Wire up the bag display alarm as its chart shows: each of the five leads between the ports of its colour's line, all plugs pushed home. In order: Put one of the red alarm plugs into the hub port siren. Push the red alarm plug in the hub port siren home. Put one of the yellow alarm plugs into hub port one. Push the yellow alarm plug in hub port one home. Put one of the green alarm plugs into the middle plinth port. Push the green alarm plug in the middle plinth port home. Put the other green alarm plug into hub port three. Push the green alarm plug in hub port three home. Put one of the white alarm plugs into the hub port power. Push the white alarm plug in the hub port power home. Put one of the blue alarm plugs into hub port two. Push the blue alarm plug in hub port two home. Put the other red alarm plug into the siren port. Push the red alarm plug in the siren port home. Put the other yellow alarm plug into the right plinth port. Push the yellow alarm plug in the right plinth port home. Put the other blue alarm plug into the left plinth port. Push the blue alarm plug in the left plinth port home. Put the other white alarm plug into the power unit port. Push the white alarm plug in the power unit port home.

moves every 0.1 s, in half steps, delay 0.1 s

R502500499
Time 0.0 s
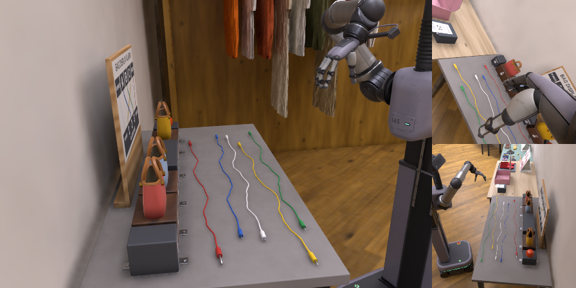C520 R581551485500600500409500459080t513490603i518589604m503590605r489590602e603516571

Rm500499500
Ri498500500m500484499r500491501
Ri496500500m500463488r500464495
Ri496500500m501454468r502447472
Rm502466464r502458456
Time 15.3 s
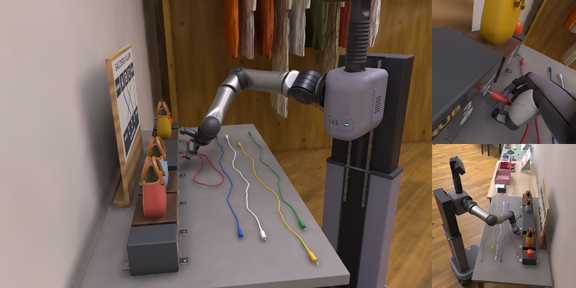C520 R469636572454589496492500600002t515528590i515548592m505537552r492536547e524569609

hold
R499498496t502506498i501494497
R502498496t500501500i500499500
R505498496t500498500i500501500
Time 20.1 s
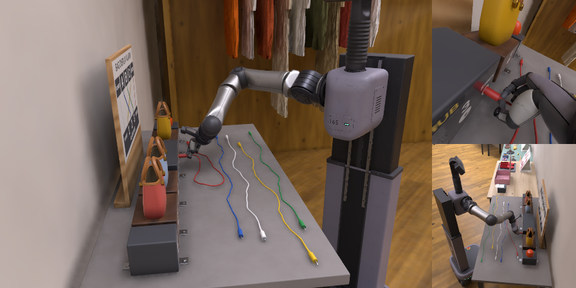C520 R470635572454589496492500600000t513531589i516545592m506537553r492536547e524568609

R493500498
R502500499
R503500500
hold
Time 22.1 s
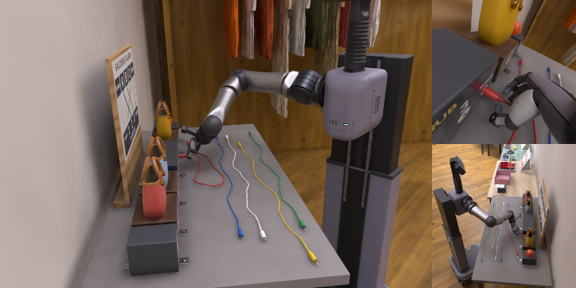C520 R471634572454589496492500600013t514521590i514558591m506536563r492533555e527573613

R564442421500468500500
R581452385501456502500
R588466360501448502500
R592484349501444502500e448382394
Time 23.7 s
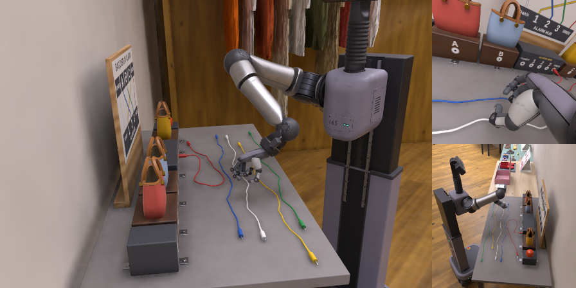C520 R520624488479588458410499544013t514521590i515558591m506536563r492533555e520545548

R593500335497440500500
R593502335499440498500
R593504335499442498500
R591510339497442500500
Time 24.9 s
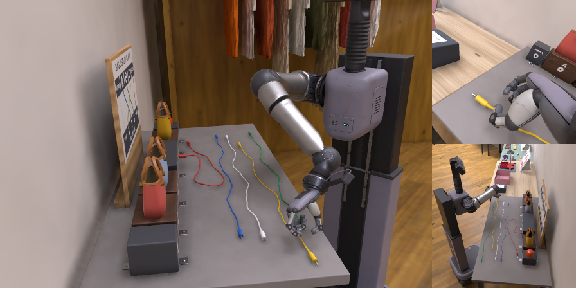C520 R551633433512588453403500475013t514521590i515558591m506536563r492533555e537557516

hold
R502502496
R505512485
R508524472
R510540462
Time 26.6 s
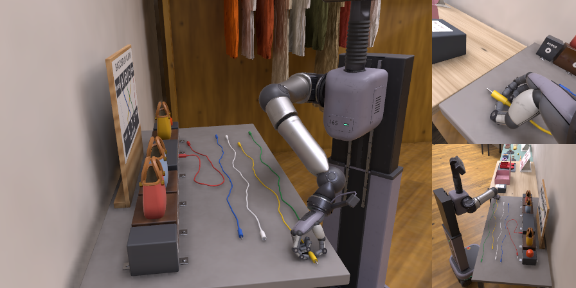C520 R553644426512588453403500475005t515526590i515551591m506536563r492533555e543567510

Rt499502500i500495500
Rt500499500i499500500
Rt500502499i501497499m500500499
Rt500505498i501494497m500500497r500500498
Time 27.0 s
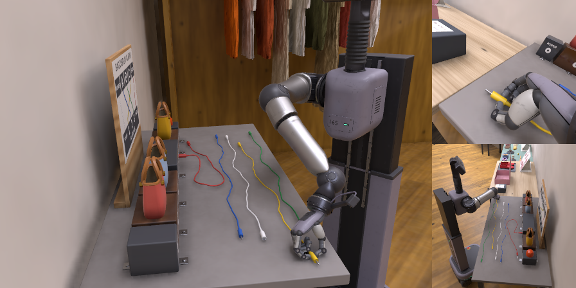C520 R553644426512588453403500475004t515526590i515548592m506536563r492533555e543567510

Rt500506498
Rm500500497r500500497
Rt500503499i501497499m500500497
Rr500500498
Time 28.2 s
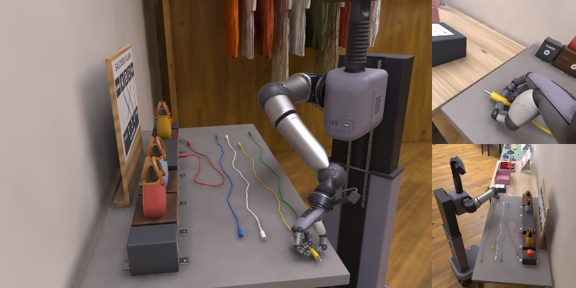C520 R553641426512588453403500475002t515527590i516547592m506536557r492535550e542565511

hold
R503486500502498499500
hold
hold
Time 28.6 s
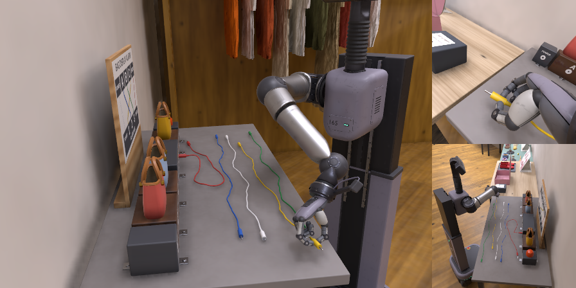C520 R554634426512588453403500475002t515527590i516547592m506536557r492535550e541561512

hold
hold
R497478508500502500500t500504499
R489460520500508500500t501506498i501495497m500501499r500501499
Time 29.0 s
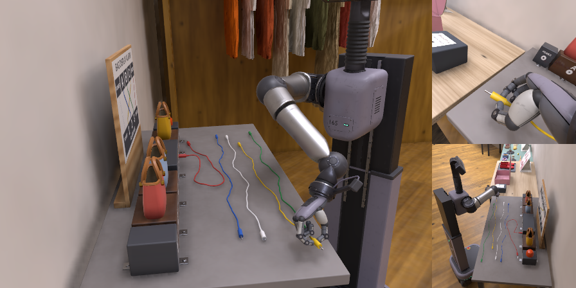C520 R554634426513588454403500474002t515527590i516547592m506536557r492535550e541561512

R469450553500522500500m500501498r500501498
R450456586500538500500t501506498i500494497m500500498
R431470616500552500500m500500498r500501498
R420482633503562500500t501507497i501493496
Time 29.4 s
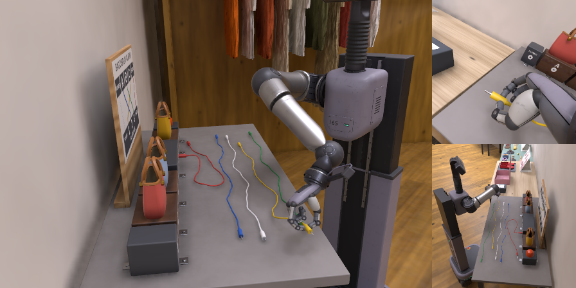C520 R547627436505588452400501490002t515527590i515547592m506537554r492536548e536554518

R413492644503566500500t501509496i502492496m500501499
R411496648503568500500t501510496i502491495m500501499
R413500650503568500500t502511495i501490494e450488570
R413500650503568500500t502512494i500489493
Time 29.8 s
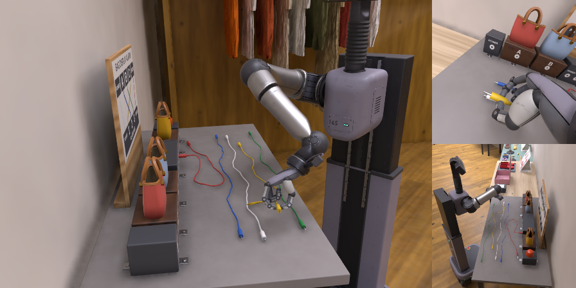C520 R533626458489588454403501525002t514528590i518546592m506538553r492537547e528549528

R411502648504568499500i500488493
R411502648504568499500
R411502648504570499500
R413502647504570499500
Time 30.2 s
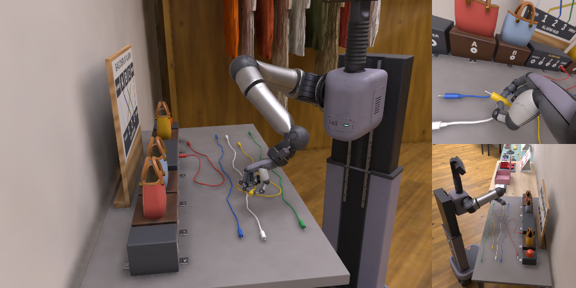C520 R518626482474589462418501557002t514528590i516546592m506538553r492537547e521548541

R413502647503570500500
R413504647503568500500e467510600
R413504647503568497500e471514607
R412504645503568497500e477518607
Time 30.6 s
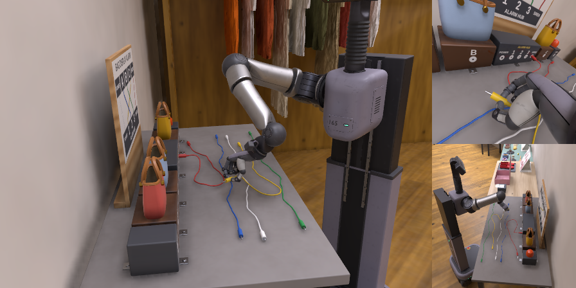C520 R504627505463589474444501583002t514528590i516546592m506538553r492537547e516549556

R410506644503568497500e484520604
R409510640502568499500
R413518628502564499500
R417530612502556499500
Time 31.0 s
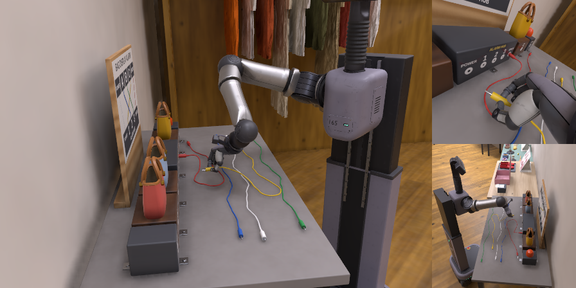C520 R489628527458590489477501597002t514528590i516546592m506538553r492537547e514552572

R431540579503540500500t503511495i502491495
R446546547t502507497i501494497r500500499
R467536520t502508496i501493496
Rt501506497i501495497
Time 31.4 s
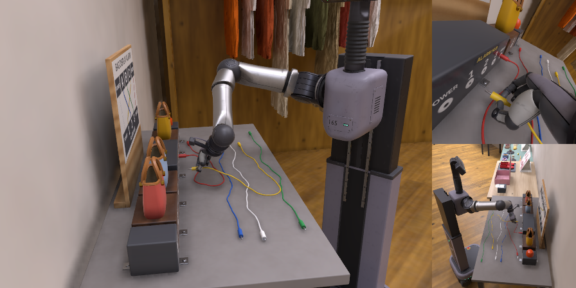C520 R480634537457590497494500600002t515528591i515546592m506538553r492537547e513556575

R496508501
hold
hold
hold
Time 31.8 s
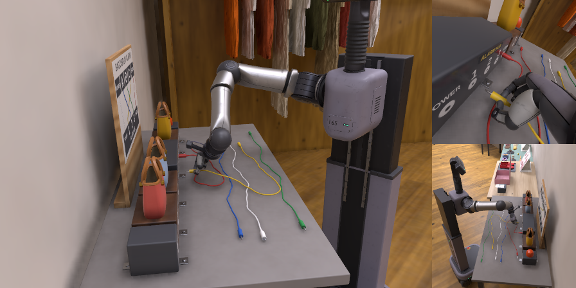C520 R479636538457590498494500600002t515528590i515547592m506538553r492536546e513557574

R493496498498496501500
R486496496498494501500
R479494494498492501500
R479494494
R478496496
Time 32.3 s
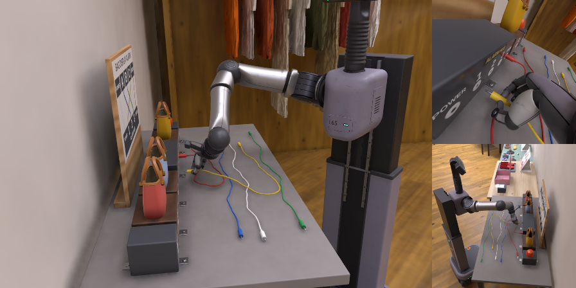C520 R476636537457590496491501600002t515528590i515547592m506538553r492536546e513557575

R478496496
R478498496500498500500
R478498496
R478500496
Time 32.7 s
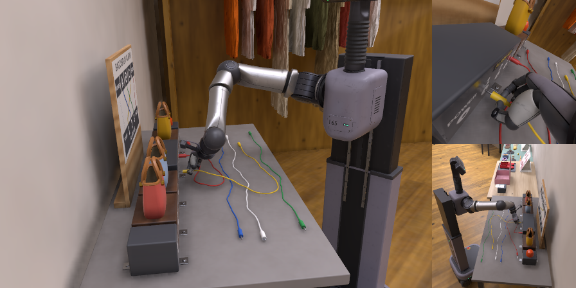C520 R473636536457590495490501600002t515528590i515547592m506538553r492536546e513557574

R478500496
R482500497t501507497i501493497
R487500498t502508497i502492496
Rt502509496i502491495
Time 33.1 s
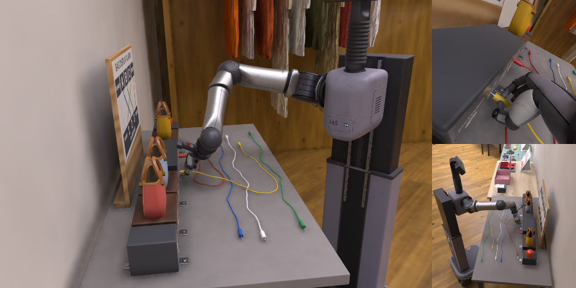C520 R470636536457590495490500599002t514528590i516547592m506538553r492536546e513557573

Rt503510495i502490494
Rt503512495i501488493
Rt503512494
hold
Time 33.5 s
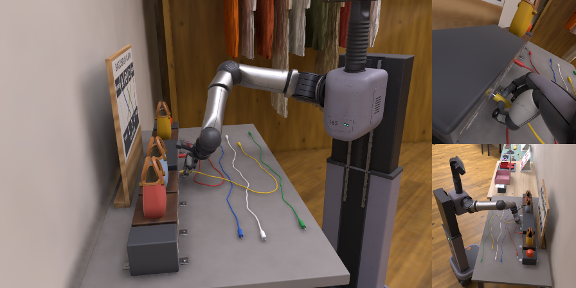C520 R470636536457590495490500599002t514528590i516547592m506538553r492536546e513557573

Rt504514493i503486491
R499498498t504517491i503484489
R502498499
R499498498
R493498498i504483488
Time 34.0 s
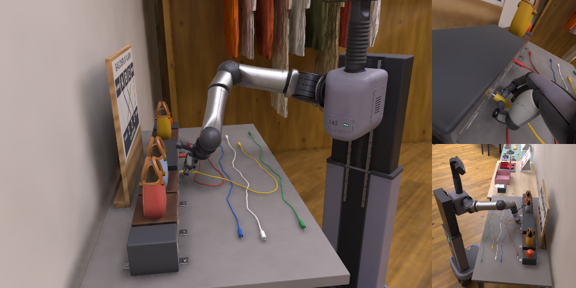C520 R470636536457590495490501599001t514528590i516547592m506538553r492536546e513557573

R489498496
R485500497
R483500496
R486500496
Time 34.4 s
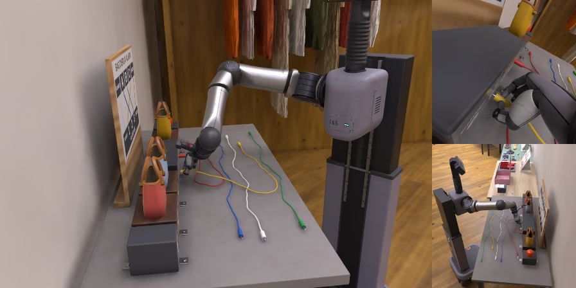C520 R469636536457590495490500599001t513529590i515547592m506538553r492536546e513557572

hold
hold
R495500497t503509496i502491495
R500498497t499500500i500499500
R506498498t500498500i500501500
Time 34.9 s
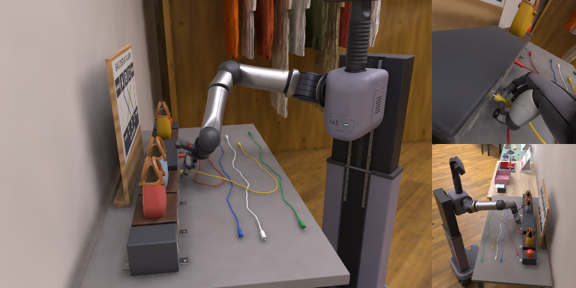C520 R469635536457590495490501599002t513528590i516547592m506538553r492536546e513557572

R513500500t500497500i499503500
R530502501t500496501i499504500
R544502502t500494500i499507499m500499502r500499502
R541500502t501496500m500499505r500499504
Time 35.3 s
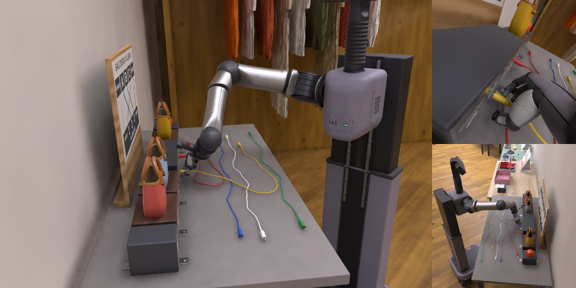C520 R472636536457590495490501599009t512524590i515552592m506538553r492536547e513557573

Rt502500500r500499505
Ri500501500m500500505r500499505
Rt501503500i500496500m499500505r500498505
Rt501505500r500499504
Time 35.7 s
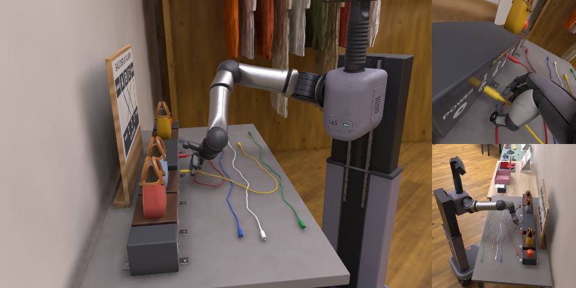C520 R475636536457590495490501599009t514524590i515555592m505537560r492534553e513557574

Rt500504500i500495500
Ri501495500m500500501
Rt500502500i501495500
Ri501495500
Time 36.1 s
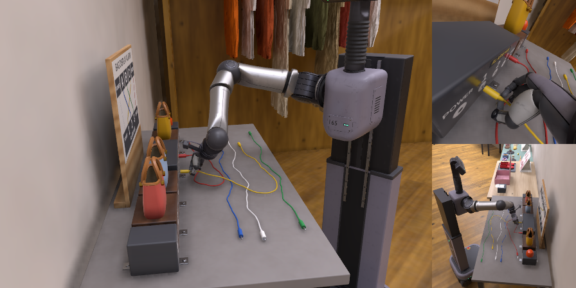C520 R475636536457590495490501599002t514528590i516549592m505537562r492534555e513557574

Rt500502500i500495500
Rt500503500i500495500
Rt500504500i500500499
Rt500503498i501496497
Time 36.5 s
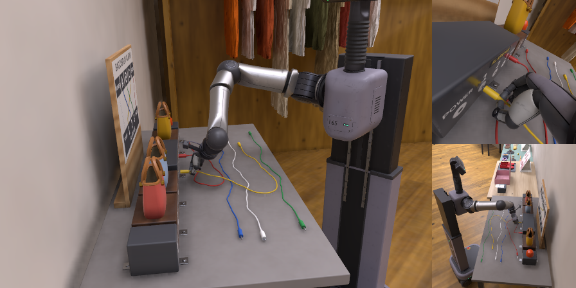C520 R475636536457590495490501599000t514530591i516546592m505537562r492534556e513557574

Rt501507496i502492495m500500498r500500497
Rt501509495i502489494m500500497
hold
Rm500500497r500500498
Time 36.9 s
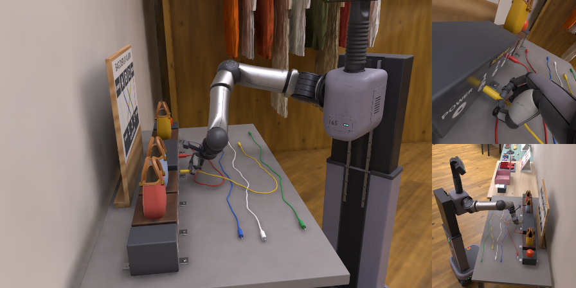C520 R475636536457590495490501599000t515531590i517544592m505537560r492534553e513557574

Rr500500498
R501498502m500500497r500500498
hold
R497496500m500500498r500500498
R493496498m500500498
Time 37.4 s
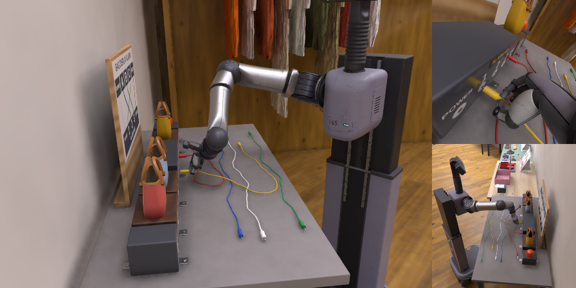C520 R475636536457590495490501599000t515531590i516544592m505537556r492534550e513557574

R489496496
R485496495m500500498r500501498
R482498494
R478498493
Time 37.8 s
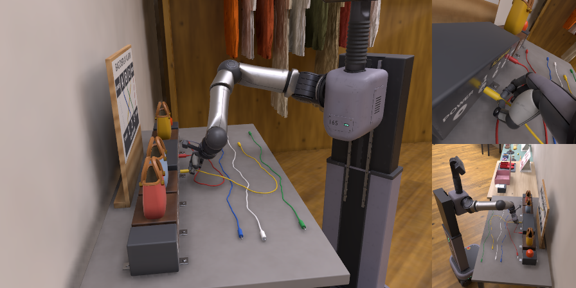C520 R474635536457590495490500599000t514531590i516544592m505537554r492535548e513557574

R476498494
R475500493m500501499r500501499
R479500494
R482498494
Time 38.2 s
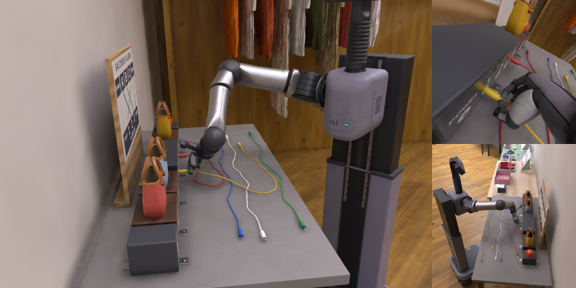C520 R473635536457590495490500600000t513531590i516545592m505537553r492536547e513557573

R492498497
R502498499
R503498500
hold
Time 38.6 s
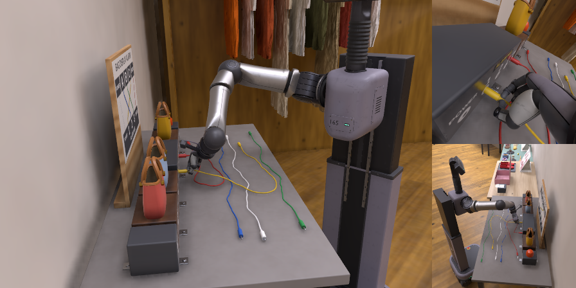C520 R473635536457590495490501599000t513531590i516545592m505538552r492536547e513557573

R503498500
R502498499
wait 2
Rt502507496i502492495m500500501r500500501
Rt501501499i500500498m500499504r500499504
Rt501493500i499510499m500499507r500498507
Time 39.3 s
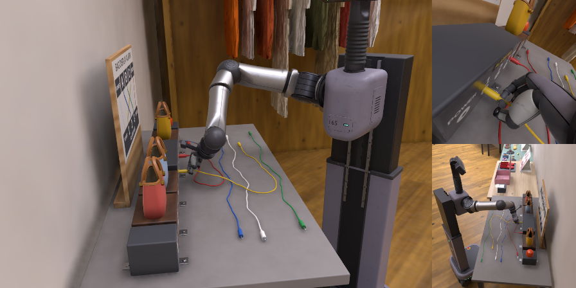C520 R473635536457590495490501599000t514530590i516545591m505537554r492536548e513556574

Rt500491501i498513500r500500506
Rt500491502i498511501r500499505
R503498500t500496501i499505501m500500502
Rt500499500i500501500m500500503
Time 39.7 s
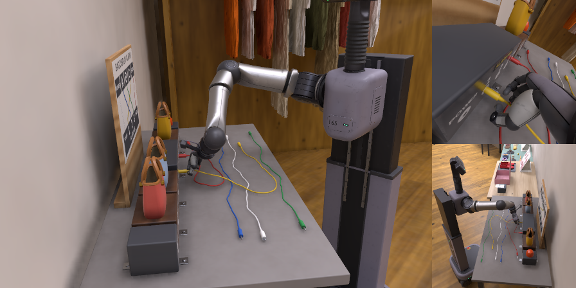C520 R473635536457590495490501599012t514522591i514557592m505537559r492534555e513556574

hold
R507486499
R514468498501498502500
R537450484501486502500e507482523
R565442462501468502500
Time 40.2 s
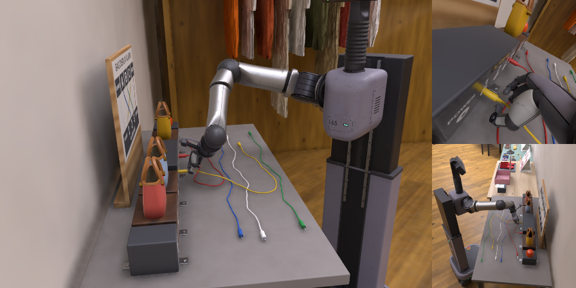C520 R475632536457590495488500599013t514522591i514557591m505537562r492534555e514555575

R592448439500450503500
R611460417500436503500
R620474404498430501500
R624486395498428501500
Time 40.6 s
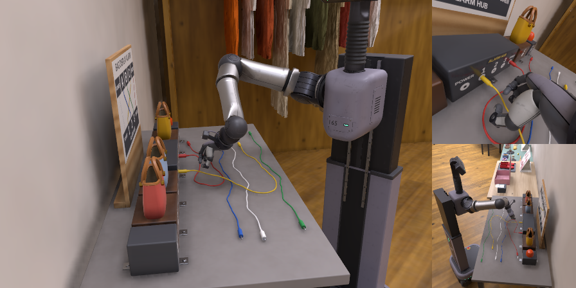C520 R490625524459589482460500591013t514522591i514557591m505537562r492534555e515550574

R622494394498428501500
R624498393498428501500e507484420
R624500393498426501500e512490413
R625500391498426501500
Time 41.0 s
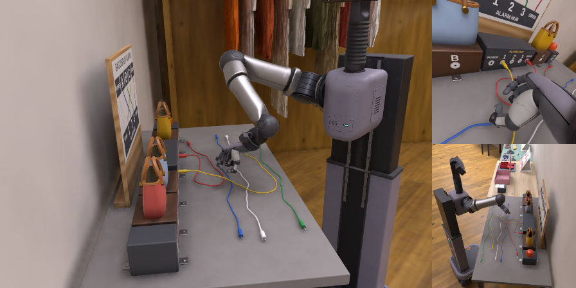C520 R509624507468589467428500569013t514522591i514557591m505537562r492534555e516547562

R624500393498426501500
R625502391500426500500
R624502390497426500500
R624504390497426500500
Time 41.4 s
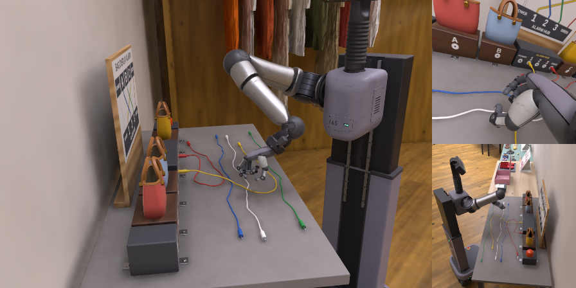C520 R528625490482588457407499536013t514522591i514557591m505537562r492534555e520545547

R621508392497428500500e534508417
R618516395497430500500
R604530410499436498500
R577546430499446498500
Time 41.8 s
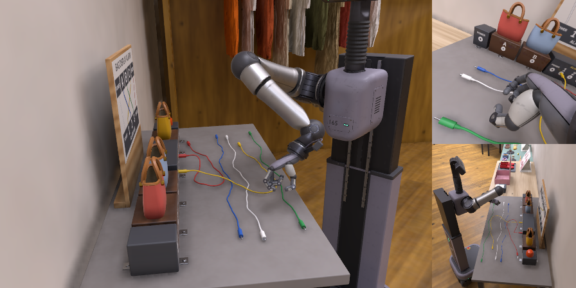C520 R547627473500588452400499499013t514522591i514557591m505537562r492534555e525547534

R550548457499460498500
R524536479
hold
hold
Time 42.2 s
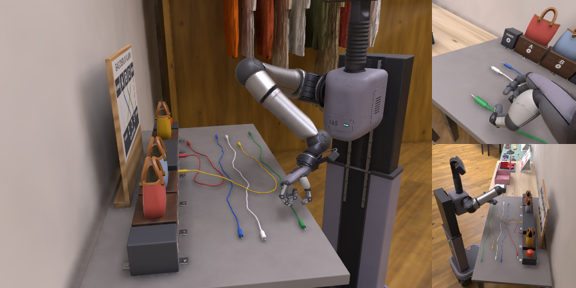C520 R553633468508588453402500482013t514522591i514557591m505537562r492534555e527550530

hold
hold
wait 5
R504512486
R506524471498498501500
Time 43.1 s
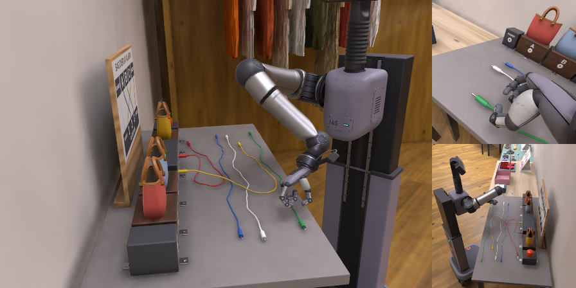C520 R553634468509588453402500482013t514522591i514557591m505537562r492534555e527551529

R508542461
R510550460
R506550471
R504542483
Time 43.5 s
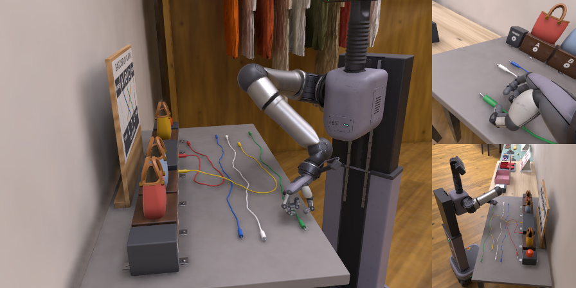C520 R554640462509587452402500481013t514522591i514557591m505537562r492534555e529556524

R503528495
hold
hold
Rt500504500i500496500
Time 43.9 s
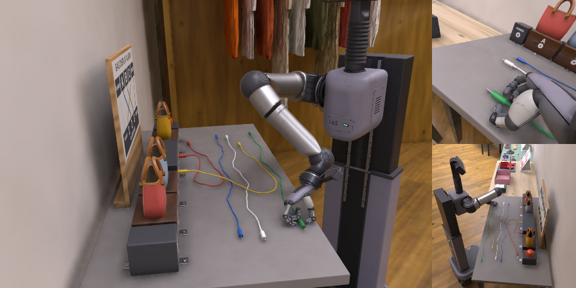C520 R554644461509587452402499481012t514522590i514557591m505537562r492534555e530559522

Rt500505500i500495500
hold
Ri501495500
Ri501495500
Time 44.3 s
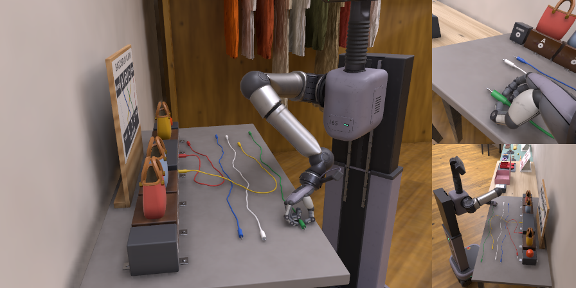C520 R555644461509587452402499481007t515526590i515553591m505537562r492534555e530559522

R500500500t499501500i500495500
Rt499502500i500495500
Rt499500499i500498499
Rt500504499i501496498m500500499r500500498
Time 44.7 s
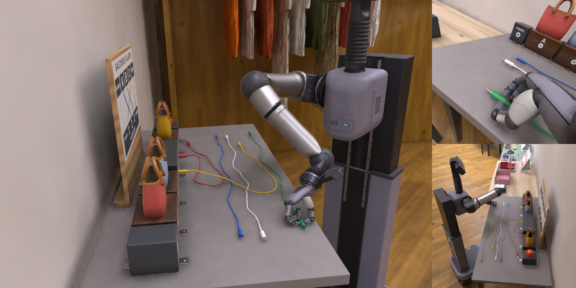C520 R554644461509587452402499481003t515527591i515549592m505537562r492534555e530559522

Rt500506498i501494497m500500497
Rt500504499i501496498r500500497
Rt500505498i501495498m500500497
Rt500503499i500497499m500500497r500500498
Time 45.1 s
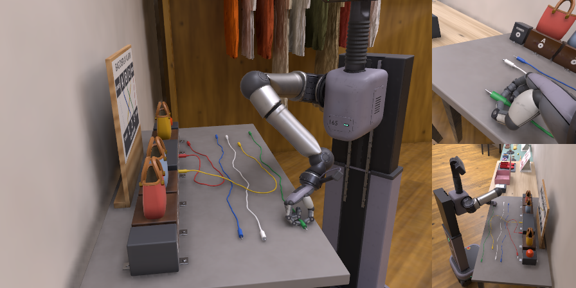C520 R555644461509587452402499481002t515527590i516547591m505537559r492534553e530559522

Rt500502499r500500498
Rm500500498r500501498
hold
R502498499
R503484500m500500501
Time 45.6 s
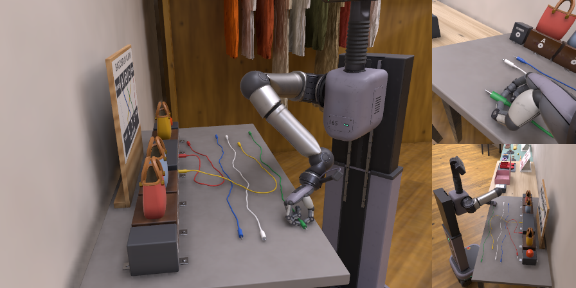C520 R554644461509587452402499481003t515527590i515547592m505537556r492535550e530559522

R506468500
R506448500
R508438501
R506450500
